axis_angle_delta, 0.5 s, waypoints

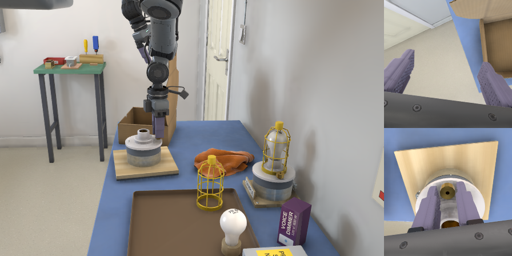R 340 72 119, 0 0 -100, 25 -97 0, 26. L 325 523 308, 43 9 -90, -48 -83 -31, 94. Base. Camera 336 -1039 549, 10 93 -35, 100 -10 3

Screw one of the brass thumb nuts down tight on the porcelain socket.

right position: 0.0 0.0 -0.2; rotation: 0.00 0.00 1.00 39.5; gripper: 1.1
left position: 0.0 0.0 0.0
base: 0.0 0.0 0.0
